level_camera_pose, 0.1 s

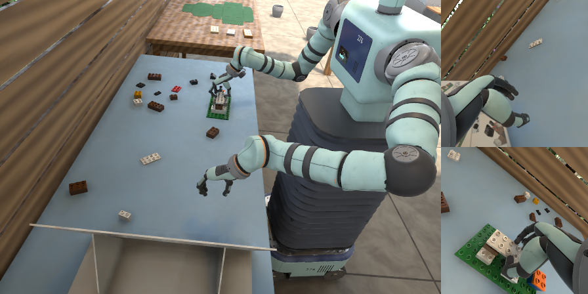R 56 653 1096, 10 98 -17, -98 13 13, 17, tips 13 19 91, 14 58 92, 6 38 53. L 39 617 535, 0 100 0, 100 0 -10, 41, tips 12 -12 104, 18 -66 105, 3 -66 106. Base. Camera 1448, 6 65 76, 100 -9 0
R514663524510598483402513513017t500500500i500500500m500500500 L510654384500600500600500490041t500500500i500500500m500500500 B500500500

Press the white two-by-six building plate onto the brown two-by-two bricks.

R514664524510598482402513515002t500505497i500493498 Li499500500
